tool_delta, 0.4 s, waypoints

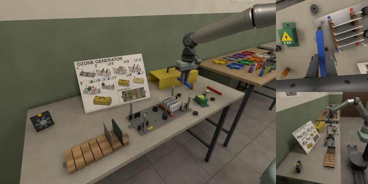R 261 354 724, 0 100 0, -95 0 -33, 13. Base. Camera 511, -1 51 86, 100 1 0

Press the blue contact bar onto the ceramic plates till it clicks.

R524548550499500474487 B500500500
